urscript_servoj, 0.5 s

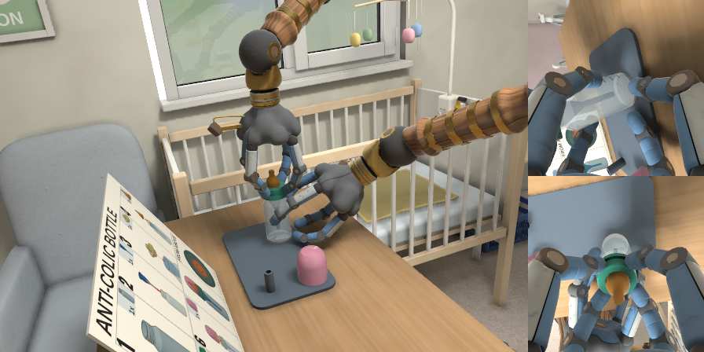R joints 60 100 -122 81 105 -61 172, 699 -570 142, 0 -3 -100, -92 -39 1, 44, tips 0 -31 178, 34 -4 179, 8 32 177, -30 5 177. L joints -39 69 -104 37 23 -36 131, 672 -554 51, 65 -50 -57, -75 -31 -58, 68, tips 0 35 179, 41 4 184, -2 -53 187, -35 0 179. Torso joints 405. Camera 1082 146 497, -42 -83 -38, -86 49 -12
servoj([1.0505, 1.7424, -2.1245, 1.4183, 1.8251, -1.0676, 2.9993]) # right
rq_move(198) # right
set_thumb([0.000, -0.031, 0.178]) # right
set_index([0.034, -0.004, 0.179]) # right
set_middle([0.008, 0.032, 0.177]) # right
set_ring([-0.030, 0.005, 0.177]) # right
servoj([-0.6829, 1.2026, -1.8231, 0.6407, 0.4023, -0.6350, 2.2950]) # left
rq_move(166) # left
set_thumb([0.000, 0.035, 0.179]) # left
set_index([0.041, 0.004, 0.184]) # left
set_middle([-0.002, -0.053, 0.187]) # left
set_ring([-0.035, 0.000, 0.179]) # left
set_torso([0.405])

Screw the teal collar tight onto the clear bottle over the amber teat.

servoj([0.9568, 1.8477, -2.3458, 1.4155, 2.0485, -0.8942, 2.9789]) # right
rq_move(218) # right
set_thumb([0.000, -0.003, 0.162]) # right
set_index([-0.010, 0.000, 0.152]) # right
set_middle([0.000, -0.006, 0.153]) # right
set_ring([0.008, 0.000, 0.153]) # right
servoj([-0.6928, 1.2024, -1.8210, 0.6252, 0.4144, -0.6350, 2.2855]) # left
rq_move(186) # left
set_index([0.034, -0.002, 0.183]) # left
set_middle([0.003, -0.039, 0.184]) # left
set_torso([0.403])
